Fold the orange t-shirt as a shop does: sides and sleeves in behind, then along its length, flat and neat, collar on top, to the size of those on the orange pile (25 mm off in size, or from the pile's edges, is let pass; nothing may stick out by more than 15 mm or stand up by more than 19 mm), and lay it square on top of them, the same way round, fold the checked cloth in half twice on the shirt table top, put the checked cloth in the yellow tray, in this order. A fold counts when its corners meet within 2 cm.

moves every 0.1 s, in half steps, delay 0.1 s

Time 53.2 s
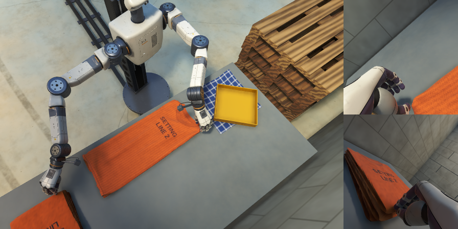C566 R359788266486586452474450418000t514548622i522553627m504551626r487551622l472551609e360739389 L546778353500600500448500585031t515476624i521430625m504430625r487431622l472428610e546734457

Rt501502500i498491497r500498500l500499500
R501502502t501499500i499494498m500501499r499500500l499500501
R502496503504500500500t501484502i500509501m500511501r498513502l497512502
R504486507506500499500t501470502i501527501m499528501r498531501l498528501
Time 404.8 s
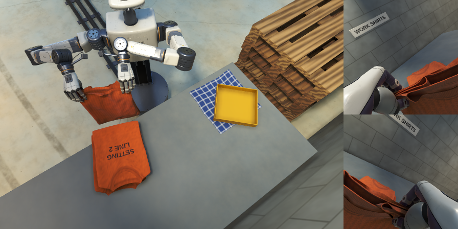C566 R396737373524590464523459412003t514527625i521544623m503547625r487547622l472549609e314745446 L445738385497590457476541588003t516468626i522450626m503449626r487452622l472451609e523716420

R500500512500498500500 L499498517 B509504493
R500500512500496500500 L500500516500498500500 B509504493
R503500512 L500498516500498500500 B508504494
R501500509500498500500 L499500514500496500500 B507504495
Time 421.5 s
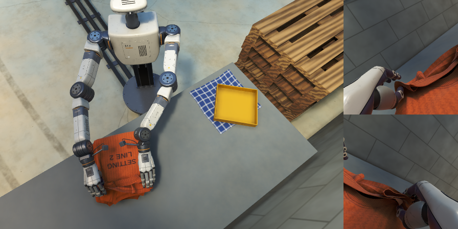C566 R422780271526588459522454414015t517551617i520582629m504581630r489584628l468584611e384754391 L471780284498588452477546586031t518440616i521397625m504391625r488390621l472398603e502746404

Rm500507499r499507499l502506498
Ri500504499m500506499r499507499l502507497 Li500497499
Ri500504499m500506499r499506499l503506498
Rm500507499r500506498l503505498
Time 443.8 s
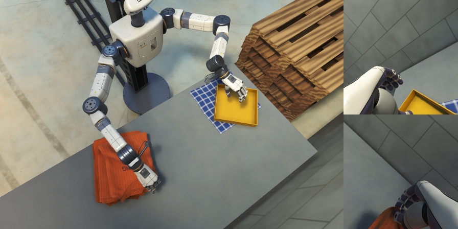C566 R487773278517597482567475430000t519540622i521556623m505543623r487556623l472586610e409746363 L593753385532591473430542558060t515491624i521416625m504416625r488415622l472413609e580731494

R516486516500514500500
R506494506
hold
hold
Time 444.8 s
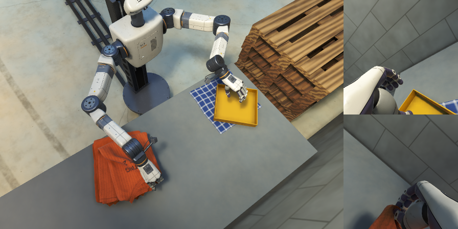C566 R489770281516597481562475425000t520541621i521556622m506543623r488547622l472587610e408743364 L593753385532591473430542558060t515491624i521416625m504416625r488415622l472413609e580731494

hold
R494504501500496500500
R486506504500492500500
R480508505500490500500
R479508503500490500500
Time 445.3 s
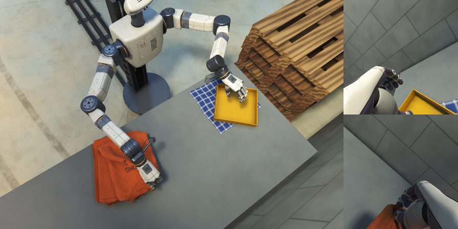C566 R488771281516597482564475427000t520541621i521556622m506543623r488547622l472587610e406744364 L593753385532591473430542558060t515491624i521416625m504416625r488415622l472413609e580731494

R479510503503490501500
R478508502503492501500
R476508503500492500500t499519491
R479508503500492500500
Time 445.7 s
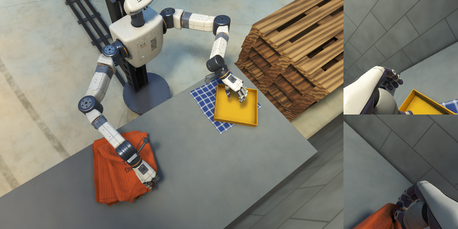C566 R483773282517597483569476431000t520541621i521556622m506543623r488547622l472587610e403745364 L593753385532591473430542558060t515491624i521416625m504416625r488415622l472413609e580731494

R479506503500492500500
R478506502500494500500
R478508502500494500500
R478508502500492500500
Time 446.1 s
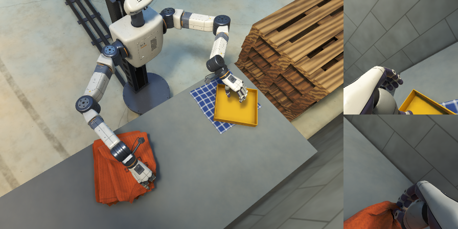C566 R479774282518597484572476435000t520541621i521556622m506543623r488547622l472587610e399746365 L593753385532591473430542558060t515491624i521416625m504416625r488415622l472413609e580731494

R479506503500492500500
R479506503500492500500
R477508504500492500500
R476508503500494500500
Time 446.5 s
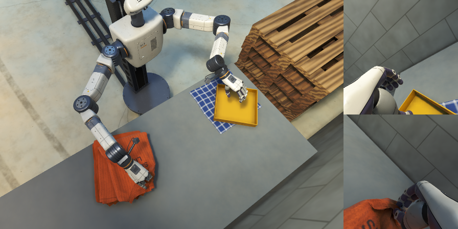C566 R474776283519597485576476439000t520541621i521556622m506543623r488547622l472587610e396747366 L593753385532591473430542558060t515491624i521416625m504416625r488415622l472413609e580731494

R478506502500496500500
R479506501
R479508501
R480508502
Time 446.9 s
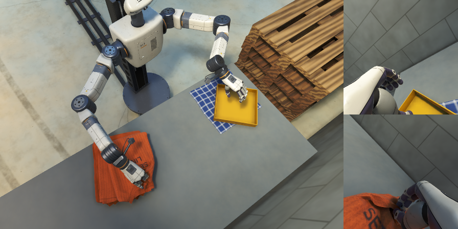C566 R470777283519597485577476441000t520541621i521556623m506543623r488547622l472587610e393748367 L593753385532591473430542558060t515491624i521416625m504416625r488415622l472413609e580731494

R478506502
R478504502
R487504501
hold
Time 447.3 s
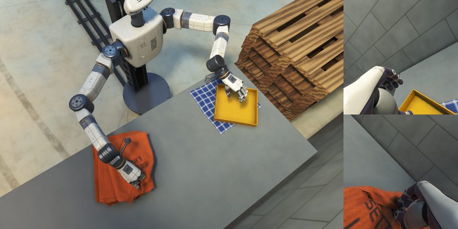C566 R466778284519597485577476441000t520541621i521556623m506543623r488547622l472587610e389749368 L593753385532591473430542558060t515491624i521416625m504416625r488415622l472413609e580731494

hold
hold
R510498497
R520494495
R526492494502500499500
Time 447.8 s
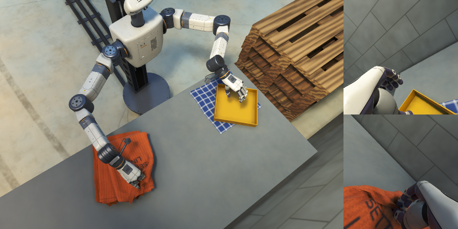C566 R466778283519597485577476441000t520541621i521556623m506543623r488547622l472587610e389749368 L593753385532591473430542558060t515491624i521416625m504416625r488415622l472413609e580731494

R528494493
R525494492
R526492494
R526494494
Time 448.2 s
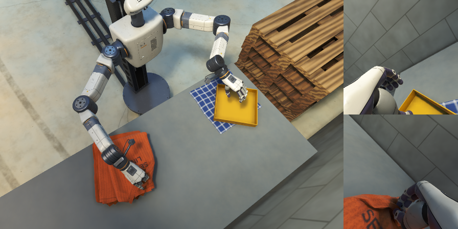C566 R472777282519597486577476441000t520541621i521556623m506543623r488547622l472587610e395749366 L593753385532591473430542558060t515491624i521416625m504416625r488415622l472413609e580731494

R527500495
R525502495
R523502496e518490494
R523502496e520492495
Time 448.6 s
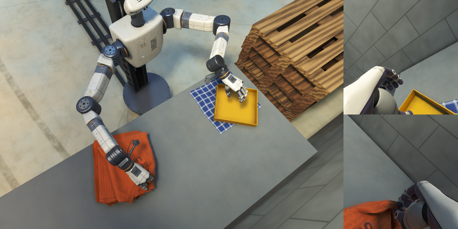C566 R477777281519597486577476441000t520541621i521556623m506543623r488547622l472587610e400748365 L593753385532591473430542558060t515491624i521416625m504416625r488415622l472413609e580731494

R524500497
R515502498
hold
hold
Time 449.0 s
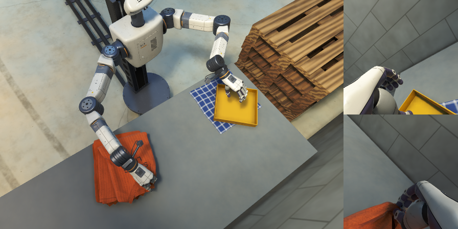C566 R481777280519597486577476441000t520541621i521556623m506543623r488547622l472587610e403747364 L593753385532591473430542558060t515491624i521416625m504416625r488415622l472413609e580731493

hold
hold
R503498501t498518492
R504498500498500501500t497509496i500497499m498502500r499507501l500498500
R505494497t496492502i500509502m498516503r499514501l500493500
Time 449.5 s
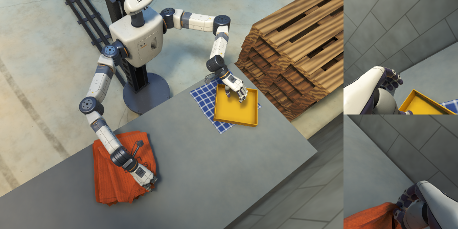C566 R481777280519597486577476441000t520541621i521557623m506543623r488547622l472587610e403747364 L593753385532591473430542558060t515491624i521416625m504416625r488415622l472413609e580731494

R507492496t495480504i500517503m499526503r498523500l500492500
R506490494t495476504i500518503m499527503r499518500
R506488494i500511501m499515499r500511499l500496499
R506484494t499493500i500503500m499509499r501505499l500498499
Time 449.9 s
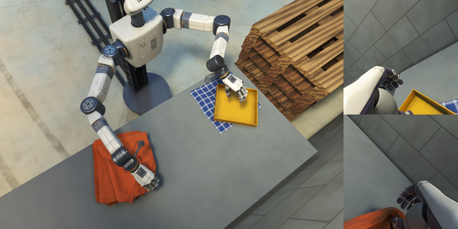C566 R482775279519597485577476441033t515523624i521573626m505569626r486569622l472579610e405747364 L593753385532591473430542558060t515491624i521416625m504416625r488415622l472413609e580731494

R504480495r501505499
R501474497
R500472500
R500480500
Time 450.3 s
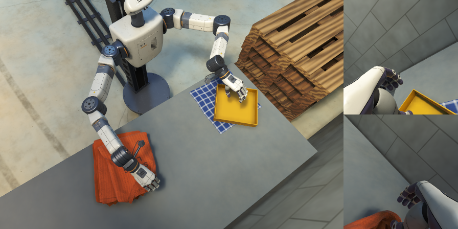C566 R483771279519597485577476441040t515519624i521574625m504575625r487574621l472577609e407745364 L593753385532591473430542558060t515491624i521416625m504416625r488415622l472413609e580731494

hold
hold
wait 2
R492492502500502500500
R482484506499504498500
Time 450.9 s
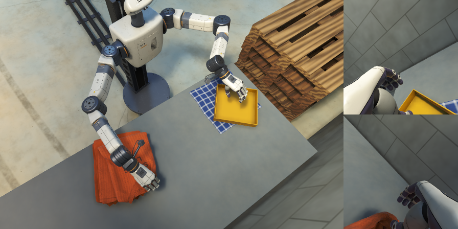C566 R483769279519597485577476441040t515519624i521574625m504575625r487574621l472577609e408744364 L593753385532591473430542558060t515491624i521416625m504416625r488415622l472413609e580731494

R467474510498504497500
R453470511498504497500
R436466514498506497500
R423468515498506497500
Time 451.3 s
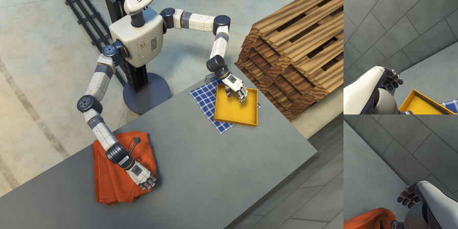C566 R477765280520597483575474439040t515519624i521574625m504575625r487574621l472577609e401744365 L593753385532591473430542558060t515491624i521416625m504416625r488415622l472413609e580731494

R414476516498504497500
R411484515498504497500
R410492513
R409496512
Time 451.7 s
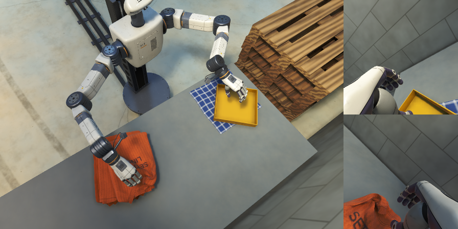C566 R461759283522596481572471437040t515519624i521574625m504575625r487574621l472577609e386744370 L593753385532591473430542558060t515491624i521416625m504416625r488415622l472413609e580731494

R409500512499500498500
R408500513499502498500
R409498512
R409498512499502498500
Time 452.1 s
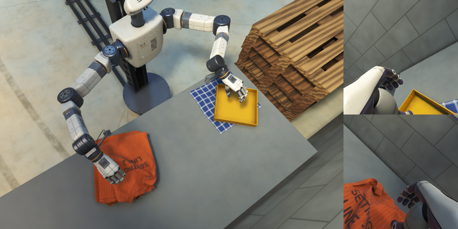C566 R442759286523595479571469437040t515519624i521574625m504575625r487574621l472577609e374745376 L593753385532591473430542558060t515491624i521416625m504416625r488415622l472413609e580731494

R410500513
R408498513499502498500
R410500513
R409498512499502498500
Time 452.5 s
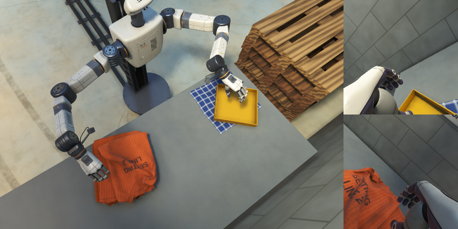C566 R424758288523595478570468436040t515519624i521574625m504575625r487574621l472577609e364745384 L593753385532591473430542558060t515491624i521416625m504416625r488415622l472413609e580731494

R409500512
R409498512499502498500
R423500511
R433500509499502498500e481506518
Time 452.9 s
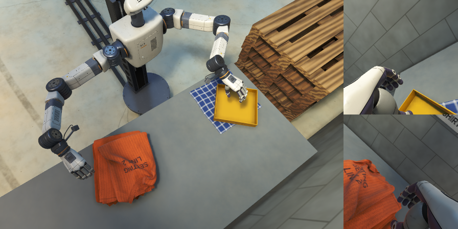C566 R405758290524594477569467436040t515519624i521574625m504575625r487574621l472577609e357744390 L593753385532591473430542558060t515491624i521416625m504416625r488415622l472413609e580731494

R451500508
R465500504
R482500501
hold
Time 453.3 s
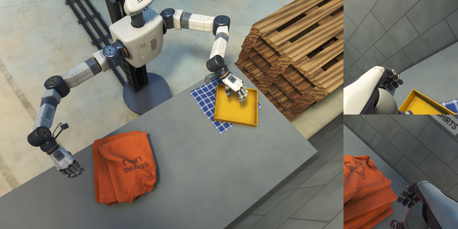C566 R395758292525594477568466435040t515519624i521574625m504575625r487574621l472577609e354745394 L593753385532591473430542558060t515491624i521416625m504416625r488415622l472413609e580732494

hold
R500500500
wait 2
R500502504498498497500t500495500i500505500m500505500r500505500l501505500
R502504511496494493500
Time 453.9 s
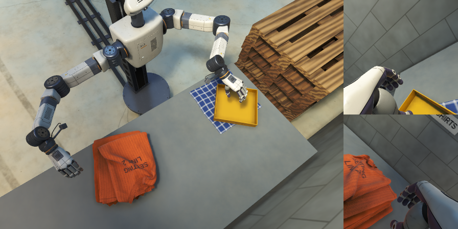C566 R394758292525594477568466435040t515519624i521574625m504575625r487574621l472577609e354745394 L593753385532591473430542558060t515491624i521416625m504416625r488415622l472413609e580732493

R503508517494490490500
R506512522493488488500
R507516531491484485500
R507516535489482481500
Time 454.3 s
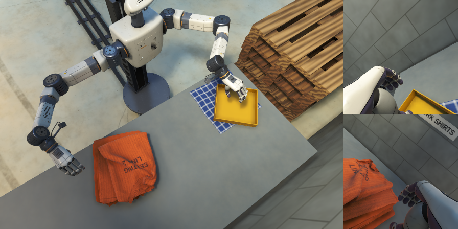C566 R395759295532591475569459441050t515514624i521579625m504580625r487579621l473582609e351745397 L593753385532591473430542558060t515491624i521416625m504416625r488415622l472413609e580732493

R507518535488480479500
R508518537487480478500
R508520537488478479500
R510520536488478479500e493530516
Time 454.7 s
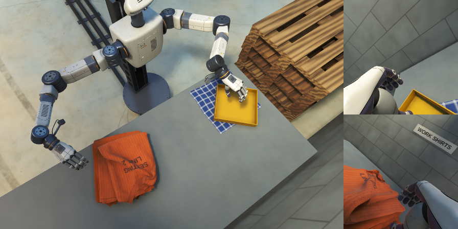C566 R397763302548583472570445454050t515514624i521579625m504580625r487579621l473582609e347747403 L593753385532591473430542558060t515491624i521416625m504416625r488415622l472413609e580732494

R510520533490478478500e498540508
R511520531488480477500e500542507
R512520528490480478500e504540502
R514522524490480478500e509544495
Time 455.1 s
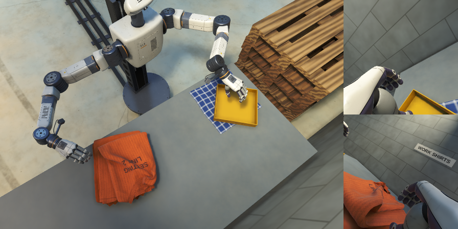C566 R399766309564573474566431470050t515514624i521579625m504580625r487579621l473582609e346754406 L593753385532591473430542558060t515491624i521416625m504416625r488415622l472413609e580731494

R520524518491480477500e518558487
R522524510491480477500e527564479
R524522505492482479500e530554476
R523518500494486482500e528542477
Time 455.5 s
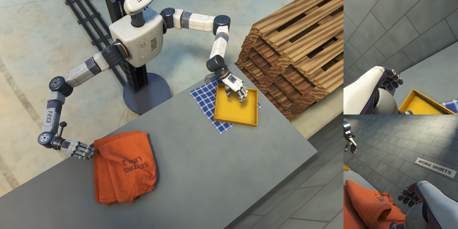C566 R403770313577560479557420484050t515514624i521579625m504580625r487579621l473582609e349765404 L593753385532591473430542558060t515491624i521416625m504416625r488415622l472413609e580731494

R518514499496490486500e524532481
R513508499498492489500e520524483
R508506498
hold
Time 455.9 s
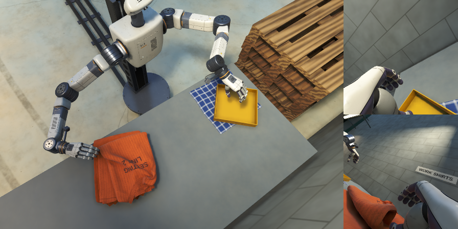C566 R408773314585550484549414491050t515514624i521579625m504580625r487579621l473582609e354772400 L593753385532591473430542558060t515491624i521416625m504416625r488415622l472413609e580731493

R500500500
hold
hold
R503500498
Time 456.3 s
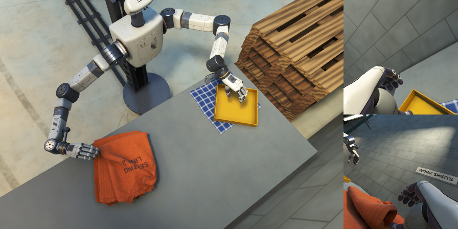C566 R408773313585550485549413491050t515514624i521579625m504580625r487579621l473582609e355772400 L593753385532591473430542558060t515491624i521416625m504416625r488415622l472413609e580731494

R508500498e506512499
R512500497e508516498
R515500498e508514498
R519500496
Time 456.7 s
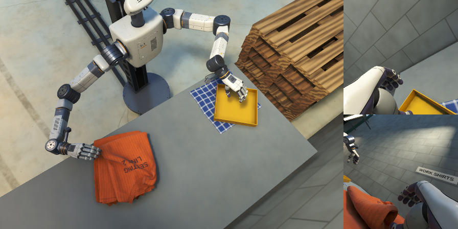C566 R410773313585550485549413491050t515514624i521579625m504580625r487579621l473582609e355774399 L593753385532591473430542558060t515491624i521416625m504416625r488415622l472413609e580731494

R520500495
R524500493
R525500495
R523500496498500501500
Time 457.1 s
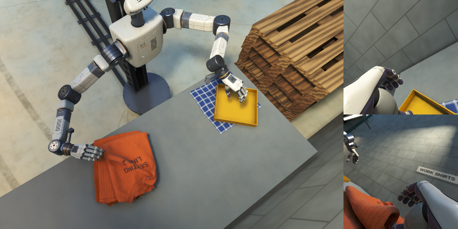C566 R414773312585550485549413491050t515514624i521579625m504580625r487579621l473582609e357775398 L593753385532591473430542558060t515491624i521416625m504416625r488415622l472413609e580731494

R516498495
R511498496
R510500497
hold
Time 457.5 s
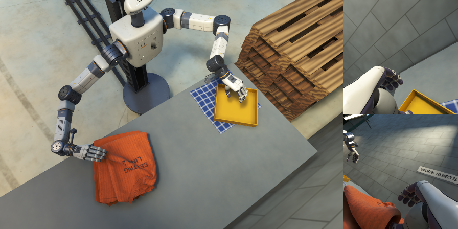C566 R417773311585550484550414491050t515514624i521579625m504580625r487579621l473582609e357774397 L593753385532591473430542558060t515491624i521416625m504416625r488415622l472413609e580731494

hold
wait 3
R501504502t500506500i500495500m500495500r500495500l500495500
R501506502502502499500
R500506500t500506500i500495500
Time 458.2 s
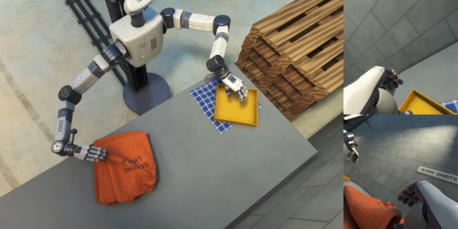C566 R418773311585550484550414491048t515515624i521578625m504579625r487579621l473581609e357774397 L593753385532591473430542558060t515491624i521416625m504416625r488415622l472413609e580731494

R500504500t500504500i500495500m500495500r500496500l500495500
R500504500t500504500i500495500r500496500l500495500
R500506500i500495500m500496500r500496500
R500506500t500504500i500495500m500496500r500496500l500495500
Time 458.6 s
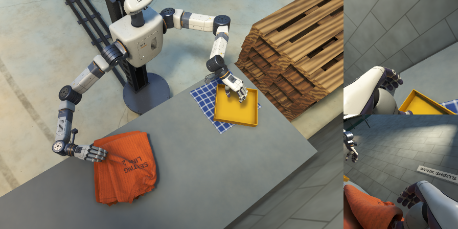C566 R418774311585550484549413490035t515521624i521571625m504572625r487572621l473574609e357775398 L593753385532591473430542558060t515491624i521416625m504416625r488415622l472413609e580731494

Rt500504500i500495500m500496500r500496500l500495500
R500502500t500504500i500495500m500496500r500496500l500495500
Rt500504500i500495500m500496500r500496500l500495500
Rt500504500i500494500m500496500r500496500l500495500
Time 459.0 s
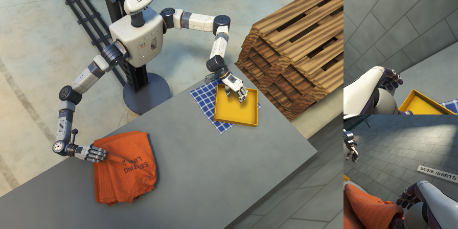C566 R418775311585550484549413490025t515526624i521565626m504568625r487568621l473568609e358776398 L593753385532591473430542558060t515491624i521416625m504416625r488415622l472413609e580731494

Rt500504500i500494500m500496500r500496500l500495500
Rt500504500i500494500m500496500r500496500l500495500
Rt500504500i500494500m500496500r500496500l500495500
Rt500504500i500494500m500495500r500496500l500495500
